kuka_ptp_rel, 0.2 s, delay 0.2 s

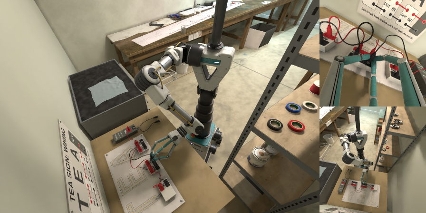R joints 106 2 -134 107 -137 99 59, 612 -113 52, 82 -45 -35, -49 -87 -4, 6, tips 0 -14 199, 4 6 197, -4 6 197. Torso joints 317. Base. Camera 860 178 835, -56 -42 -72, -50 86 -11

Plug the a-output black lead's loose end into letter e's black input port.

PTP_REL {A1 -0.19, A2 0.03, A3 -0.15, A4 -0.23, A5 -0.18, A6 -0.17, A7 0.00}
GRIP(0.0)
SET_middle({middle_x -0.5, middle_y -1.0, middle_z 0.4})
